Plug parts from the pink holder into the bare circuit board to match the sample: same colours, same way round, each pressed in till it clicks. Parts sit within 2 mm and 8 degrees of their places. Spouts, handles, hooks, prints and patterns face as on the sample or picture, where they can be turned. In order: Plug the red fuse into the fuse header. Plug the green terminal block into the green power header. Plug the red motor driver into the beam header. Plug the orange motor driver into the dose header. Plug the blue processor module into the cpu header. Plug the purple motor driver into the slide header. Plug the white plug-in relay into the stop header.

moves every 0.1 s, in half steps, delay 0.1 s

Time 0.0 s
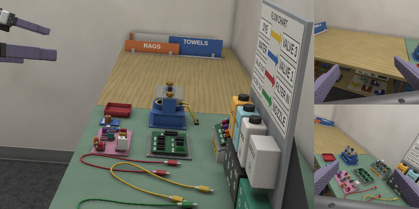C518 R439563506572518567569476432128e348606432 L403583692593529524530481407128e292602635

hold
B504500500
B515500499
B530500498
B543500497
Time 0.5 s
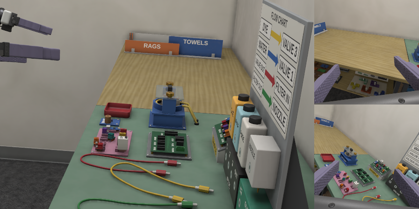C518 R447563506573517567569475432128e354606432 L412583692593529524530481406128e298602635

B552500496
B557500496
B558500496
B555499496
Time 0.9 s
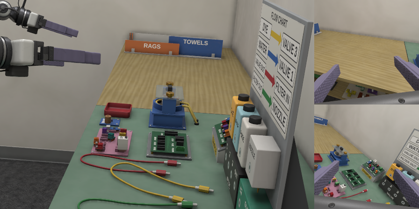C518 R469563505573518566568476431128e377606432 L436583691593529523529481406128e323602636

B547499496
B535500497
B522500498
hold
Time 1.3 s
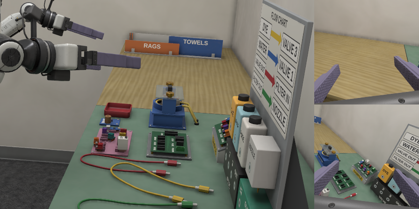C518 R486563504574518565568476430128e393606432 L454583691593529522528481406128e341602636

hold
hold
hold
hold
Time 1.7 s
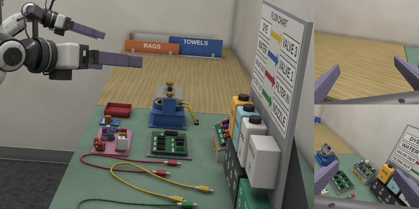C518 R485563504574518565567476430128e393606432 L454583691593529522528481406128e341602636

hold
hold
hold
L503500497
L511500491498504499500
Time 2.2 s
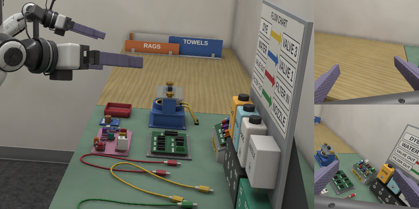C518 R485563504574518565567476430128e393606432 L454583690593529522528481406128e341603636

L523500480495508496500
L535500472493510496500
L544498462492512493500e529512508
L552498450490516492500e535514508
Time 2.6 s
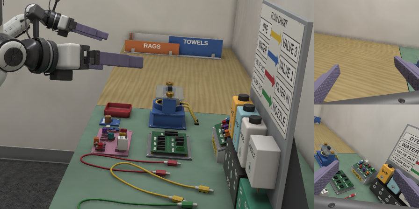C518 R486563504574518565567476430128e393606432 L460583686595527515522477405128e345604638

L560496440488520492500e540512511
L568490430486524491500e545510517
L573486419486526491500e551508519
L575482409486528491500e557506519
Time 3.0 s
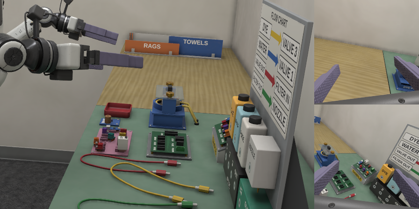C518 R485563504574518565567476430128e393606432 L474581672598522497505467406128e355606641

L574478398485532493500e561504518
L569476388485534495500e566502518
L564478376486534497500e567502514
L556484365487534502500e570504511
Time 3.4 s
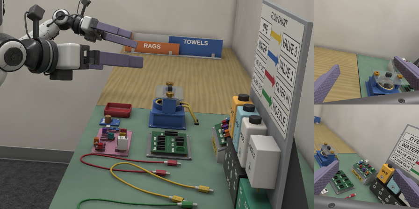C518 R486563504574518565567476430128e393606432 L490577648595515472481457412128e369607644

L544492355487534508500e573502503
L534500347489534515500e575502496
L521504341493532521500e580500493
L509504341496530524500e581496491
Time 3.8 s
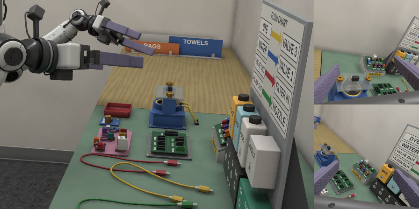C518 R486563504574518565567476430128e393606432 L499575616583519448464447423128e386607644

L499502344501528523500e582490489
L490502351507526523500e582484487
L481504361511522523500e583480485
L475506374515518520500e580474487
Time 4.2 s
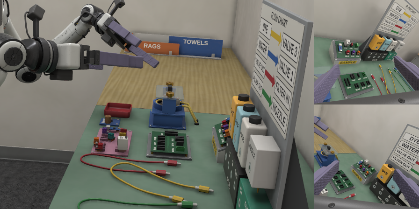C518 R486563504574518565567476430128e393606432 L499576582566534433459442430128e404604642

L470506387519514519500e578468488
L467508403522508518500e578460488
L468512418523504514500e571456488
L469514435527500509500e567452489
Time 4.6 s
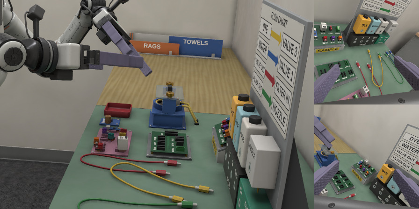C518 R486563504574518565567476430128e393606432 L492578559555552435461447425128e420596639

L470512450528496505500e563448489
L476512465527492503500e556446489
L480512477525490500500e550444489
L487512489524488497500e543444491
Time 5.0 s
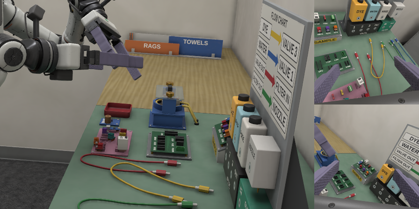C518 R486563504574518565567476430128e393606432 L487581549556566450466463413128e433584636

L490508499523484495500e540442492
L494504506522482491500e536442493
L498500512519482487500e530444493
L501496517516484489500e525448494
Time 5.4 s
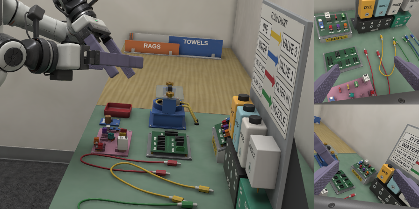C518 R486563504574518565567476430128e393606432 L485582549565570470476481405128e441571635

L504494520515484488500e521450494
L506492521513484485500e518452497
L503490522511484487500e515456499
L503490522508486488500e511460497
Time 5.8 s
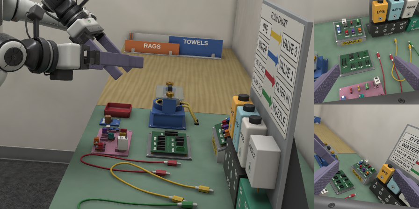C518 R485563504574518565567476430128e393606432 L486580554576564488489494401128e445561633

L506490521508488488500e509468499
L504490518506490489500e506474496
L504490514505492491500e506476496
L503492509503494492500e504484501
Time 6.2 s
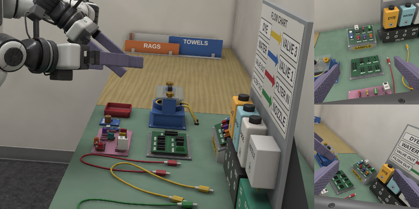C518 R486563504574518565567476430128e393606432 L487578558581558496496499400128e447554633

L502496507501496496500e502490501
L501498504
hold
L500500500
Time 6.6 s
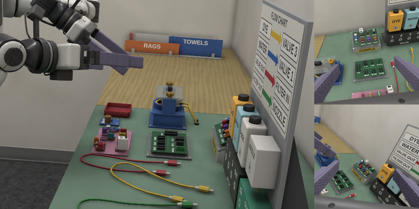C518 R486563504574518565567476430128e393606432 L487577559583556499498500400128e447553633

hold
hold
L487530500500500506500e499492504
L477562501502500513500e499486504
L472572501501500515500e499480508
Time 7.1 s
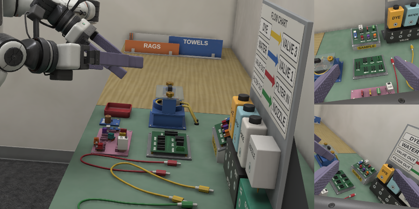C518 R485563504574518565567476430128e393606432 L484584559580560499498500400128e447552633

L470572501501500517500e501480504
L470572501501500517500e502480501
L472568501501500517500e501494498
L483542501e501502504
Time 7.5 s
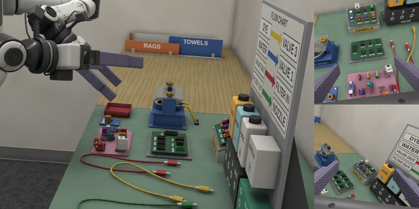C518 R486563504574518565567476430128e393606432 L478601560572570499499501400128e447548633

hold
L500500500499500502500
L500498500
hold
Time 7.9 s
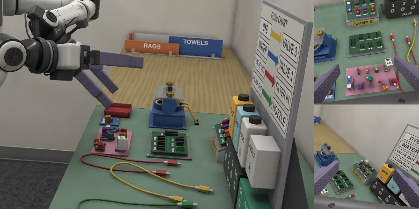C518 R486563504574518565567476430128e393607432 L478601560571571499498500400128e447549633

L501504503500500500460
L513516513500500500460
L524532523500502500460
L535552533
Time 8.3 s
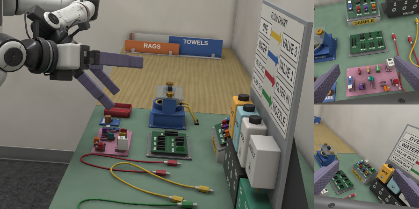C518 R485563504574518565567476430128e393607432 L481606563571571499498500400099e445550637

L541564541500500500460
L531566534500500500460
L519560519500502500460e484524518
L508546507498502499468e492516506
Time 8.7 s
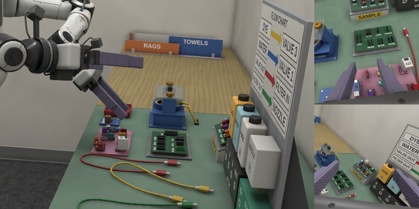C518 R486563504574518565567476430128e393606432 L487619569571571498497500400030e440556644

L503532503
L499518502500500500500
hold
hold
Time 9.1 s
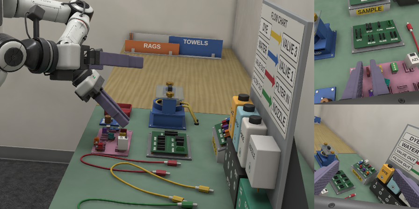C518 R486563504574518565567476430128e393606432 L487623570571571498497500400017e439558644

hold
L503508499500498500500
L503516499499496502500
L500518500499496502500
L500514500500498500500
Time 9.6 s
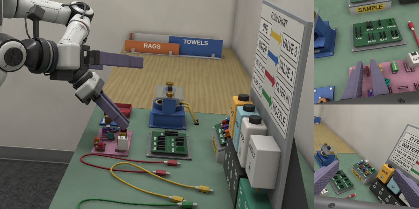C518 R486563504574518565567476430128e393606432 L488626569570571499499500400017e439560643

L500510500
L500508500
hold
hold
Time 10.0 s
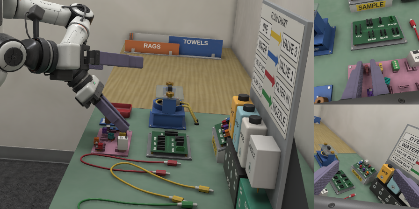C518 R486563504574518565567476430128e393606432 L488628570570571500500500400017e439561642

L500498500500500500483
hold
hold
hold
hold
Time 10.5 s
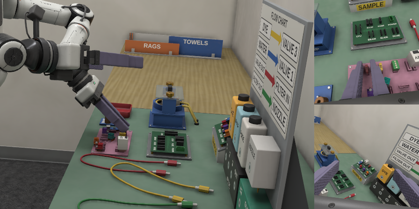C518 R486563504574518565567476430128e393606432 L488628569570571500500500400012e439561643

hold
hold
hold
L500488500
L504476499
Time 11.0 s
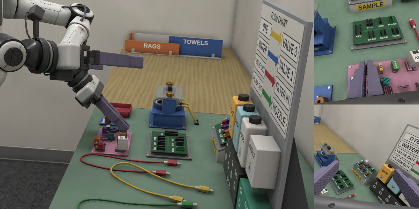C518 R486563504574518565567476430128e393606432 L488627569570571500500500400005e439561643

L521470492
L544470483e516476484
L571474471e524474472
L589482466500502500500e525484462
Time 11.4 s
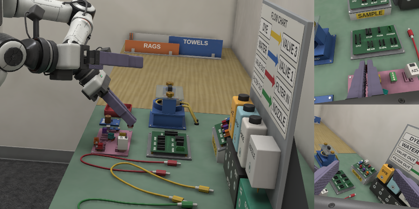C518 R485563504574518565567476430128e393606432 L497620566570571500500500400005e443556639

L597490463e527490456
L597494463
L589498466
L577504471
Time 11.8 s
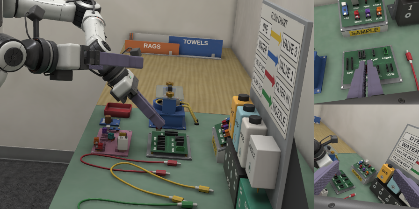C518 R486563504574518565567476430128e394607432 L520619557570571500499500400005e448555629

L558510477
L542512482
L527514490
L514514496
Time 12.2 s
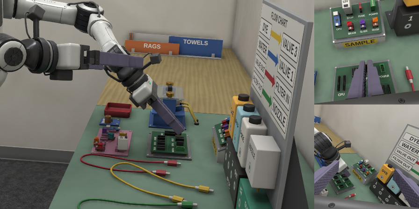C518 R486563504574518565567476430128e393607432 L528621554570571499499500400005e451557622

hold
L502504501
L500502500
hold
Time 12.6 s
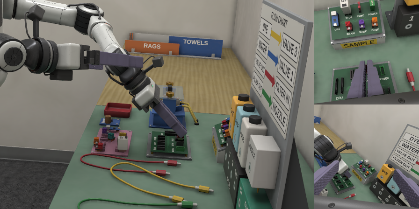C518 R486563504574518565567476430128e393607432 L528623554570571499499500400005e451558621

hold
hold
hold
L498500499
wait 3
L501504503500502500500
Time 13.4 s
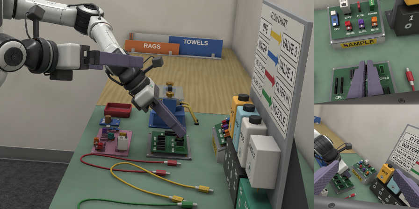C518 R486563504574518565567476430128e393607432 L528623554570571499499500400005e451558621

L501508503
L501510503
L500512500e502496494
L498518499499500502500e502498494
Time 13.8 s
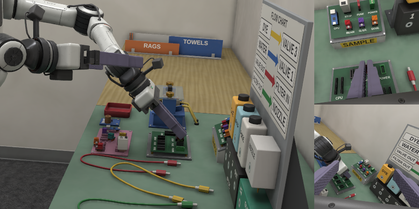C518 R485563504574517565567475430128e393606432 L528624554571571499498500400005e451557622

L496524501501500504500e499508497
L496526501
hold
hold
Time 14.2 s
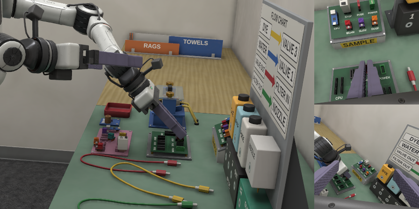C518 R485563504574517565567475430128e393606432 L528624554571570499498500400005e451558621

L495532503499500508500
L493538502
L493536502
hold
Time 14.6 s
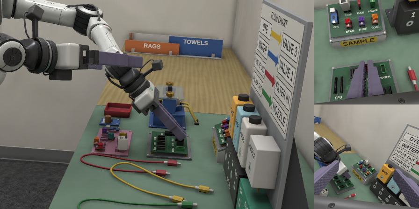C518 R485563504574517565567476430128e393606432 L528625555571571498498500400006e450558622

hold
L496518501501500504500
L497508501499500502500
L499504502500500500500
